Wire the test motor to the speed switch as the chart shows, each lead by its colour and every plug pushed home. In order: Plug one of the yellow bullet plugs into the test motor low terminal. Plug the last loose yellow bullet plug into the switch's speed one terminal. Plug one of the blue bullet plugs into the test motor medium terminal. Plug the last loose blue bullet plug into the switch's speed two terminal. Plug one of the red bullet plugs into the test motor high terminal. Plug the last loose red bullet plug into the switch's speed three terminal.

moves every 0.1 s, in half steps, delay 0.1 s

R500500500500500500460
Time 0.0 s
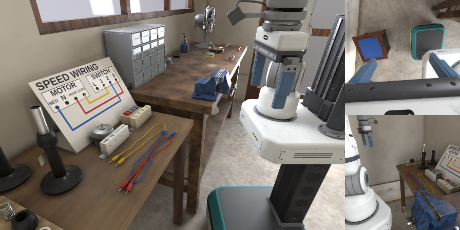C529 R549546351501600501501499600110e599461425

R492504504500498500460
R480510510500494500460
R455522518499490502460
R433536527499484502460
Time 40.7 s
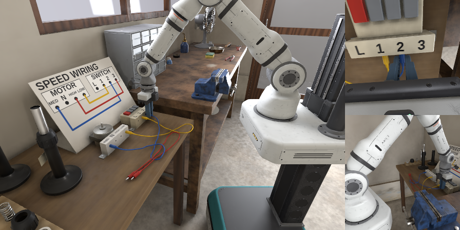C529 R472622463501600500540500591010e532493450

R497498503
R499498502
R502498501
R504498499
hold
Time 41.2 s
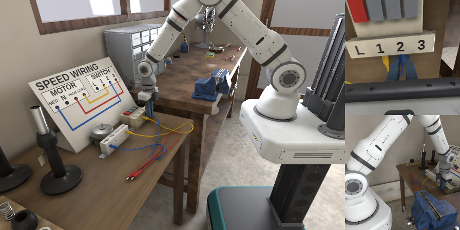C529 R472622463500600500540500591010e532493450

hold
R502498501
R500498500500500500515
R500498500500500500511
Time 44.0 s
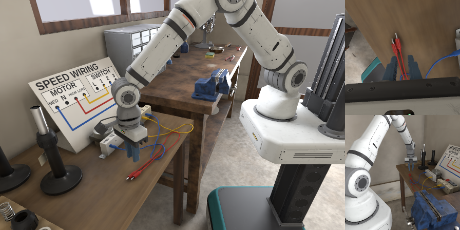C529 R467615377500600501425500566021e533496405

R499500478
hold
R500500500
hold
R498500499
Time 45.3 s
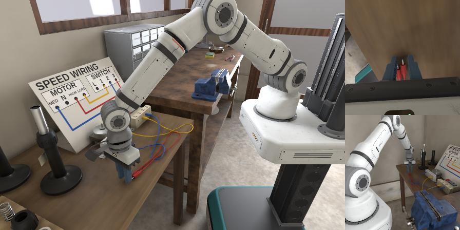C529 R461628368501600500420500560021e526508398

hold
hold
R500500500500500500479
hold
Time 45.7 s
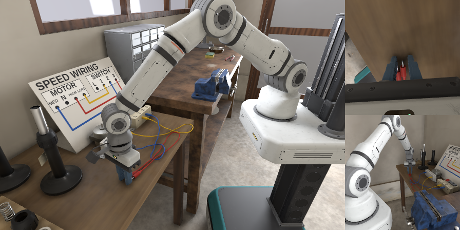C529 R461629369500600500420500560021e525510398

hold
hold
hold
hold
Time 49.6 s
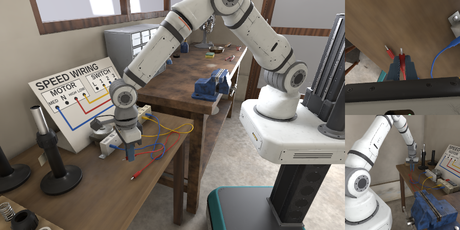C529 R465614382500600500453500588010e532496407

R486458580500554500500
R483488594501554498500
R482516598501554498500
R481538589500552500500
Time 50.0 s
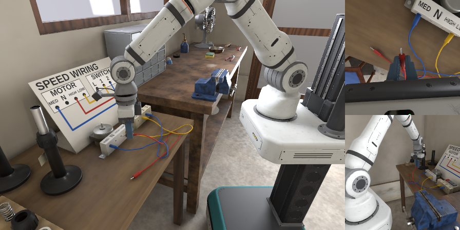C529 R462604398500600500493500600010e535490416

R481552576500552500500
R482562551500546500500
R483562530502536501500
R486548514501522503500
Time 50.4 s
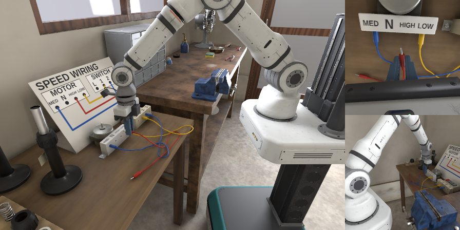C529 R458615414501600499531500595010e528496424

R489530507
R495514502500502500500
hold
hold
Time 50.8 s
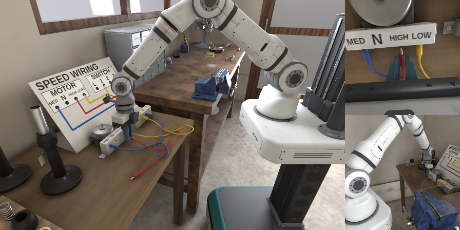C529 R456623416500600500541500591010e524501424

R500498500
hold
R496498501
R493498502
R490498505499500502500
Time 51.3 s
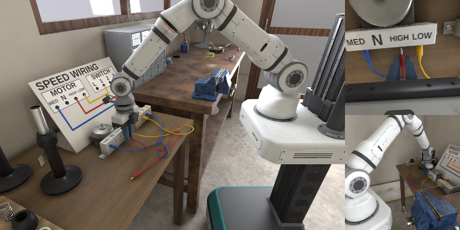C529 R455623416500600500541500591010e524501424

R487500506
R487500506
R490500503
hold
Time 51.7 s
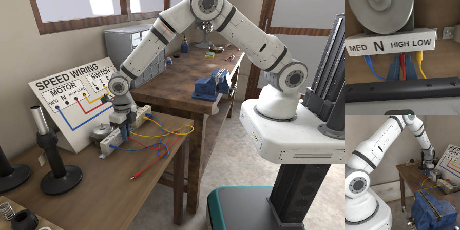C529 R453623417500600500541500591010e523502425

R496498501
hold
hold
R492500504
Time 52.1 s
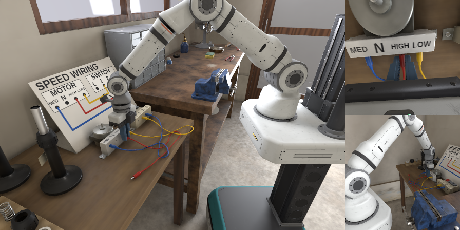C529 R453623418500600500541500591010e523503425

R487498506
R485498505
R483500507
hold
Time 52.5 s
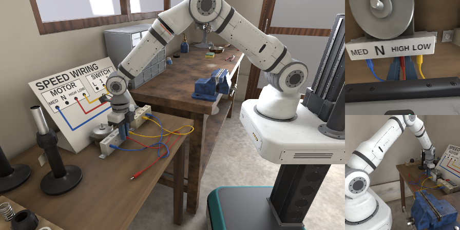C529 R452623418501600500541500591010e522504426

R488500504
hold
hold
R495500502
R497500501
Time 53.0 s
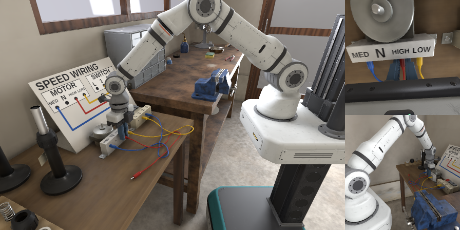C529 R451623418501600500541500591010e521504426

R500498500
R503498499
hold
hold
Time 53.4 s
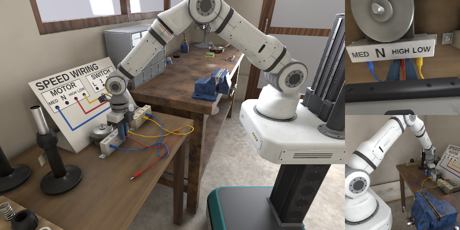C529 R451623418500600500541500591010e522503426

R500498500
R500498500500500500514
R500498500500500500511
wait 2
R500500500
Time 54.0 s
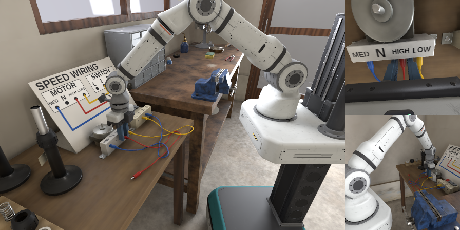C529 R451622418500600500541500591021e522503426

hold
hold
R502490501500498500500
R503480499500494500500
R507468492500482500500
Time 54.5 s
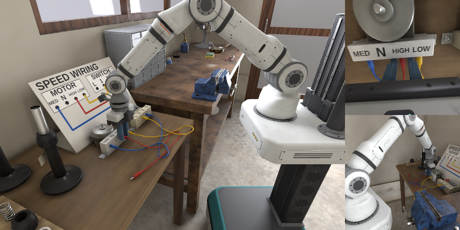C529 R451621418500600500539500592021e522503426

R512462483500470500500
R518464466500458500500
R525474447501446498500
R528488429502438501500
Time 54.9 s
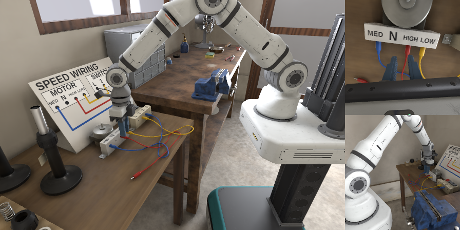C529 R454614413500600500514501599021e526498424

R529500419502436501500
R530504415500434500500
R530506415501434498500
R530506415500436500500
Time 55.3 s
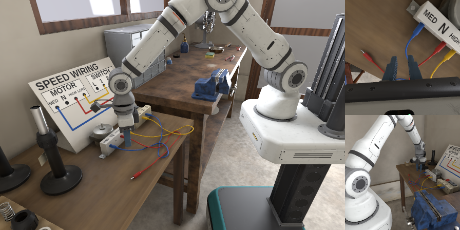C529 R460614395500600500465500594021e530496415

R530506415500438500500
R527504425500442500500
R523504436500452500500
R516502455500466500500
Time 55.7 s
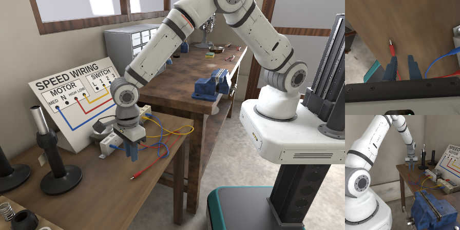C529 R466615378500600500427500569021e532496406

R510500472500478500500
R505500487498490499500
hold
R500500500500500500500
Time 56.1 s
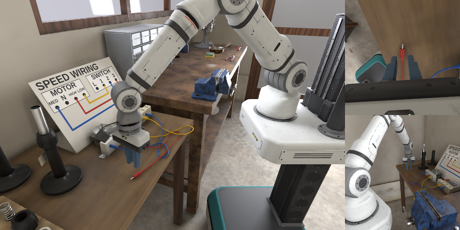C529 R468615373500600500418500558021e534496402

hold
hold
R501510503500506500500
R504524506500512500500
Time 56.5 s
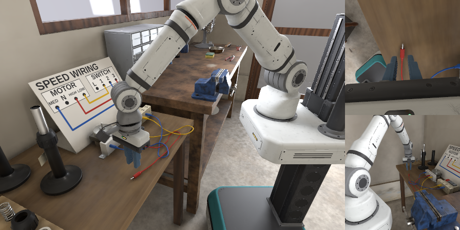C529 R468615373500600500419500558021e534496402

R507542509500516500500
R507552509500516500500
R506552506500512500500
R503542503
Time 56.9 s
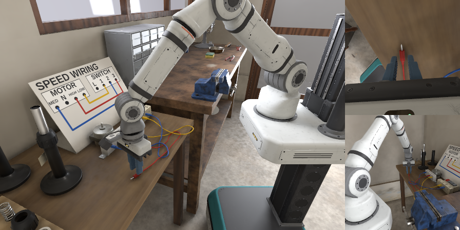C529 R470625374500600500426500567021e531500401

R502526501
R500512500
hold
R500502500
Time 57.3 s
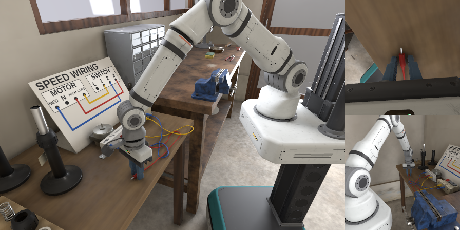C529 R470630375500600500427500568021e529503401

R500502500500500500479
hold
hold
hold
hold
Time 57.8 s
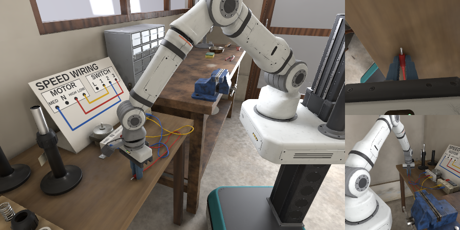C529 R470630374500600500427500568011e529503400

R499502502
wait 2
R502490505500502500500
R507476509500504500500
R511454517500512500500
R516438527500520500500
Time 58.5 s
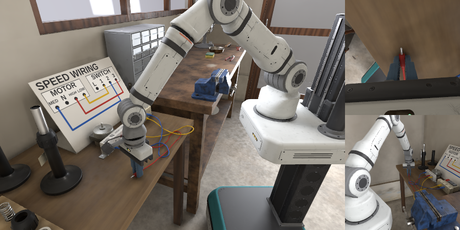C529 R471628375500600500428500569010e530501401

R517444548500526500500
R516460569500532500500
R513478588500534500500
R512490602501534498500
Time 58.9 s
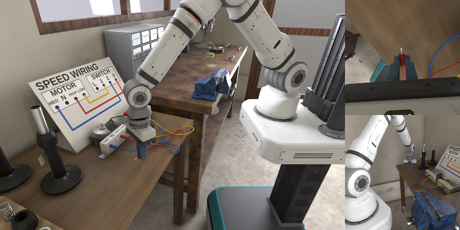C529 R474616386499600500442500582010e536491409

R512494608501534498500
R512496608500536500500
R512496608500536500500
R512496608500534500500
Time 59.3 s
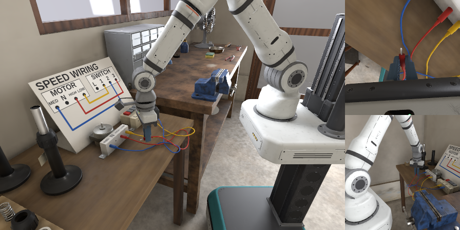C529 R476615408500600499466500594010e538486421

R510496610502534501500
R511494610503534499500
R512494608501534498500
R512496608500534500500
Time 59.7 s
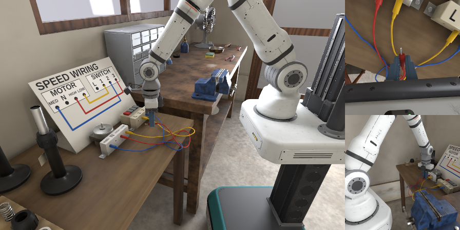C529 R479614432500600500492500600010e539484433

R512496608502534501500
R511496606502534501500
R506504596500534500500
R503516580501534498500
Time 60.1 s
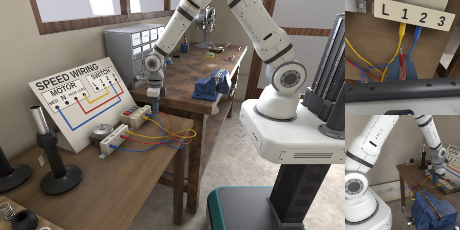C529 R481613456499600500518501598010e541483445

R496532554501528498500
R489542530502520501500
R488536515502512501500
R491524507
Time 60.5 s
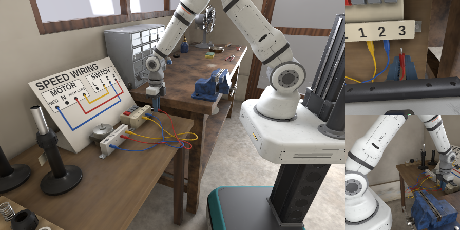C529 R480619469500600500538500592010e537488453

R495512502
hold
hold
hold
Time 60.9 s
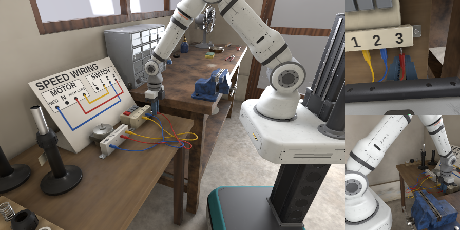C529 R479623470500600500540500592010e535491454

R497498501
R495498502
R490500503500502500500
R488500504
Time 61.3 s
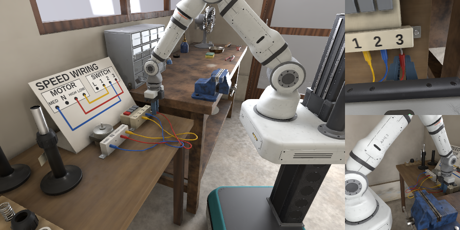C529 R478623470500600500540500591010e535491454

R487498506
R492498506
R495500502
hold
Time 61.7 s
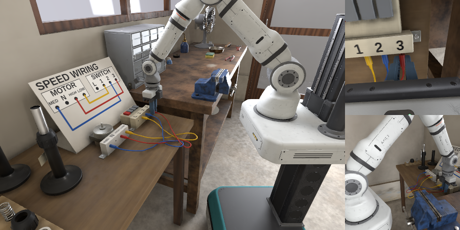C529 R476623471500600500541500591010e534492454

hold
R490500505
R485500507
R485500507
R485500507
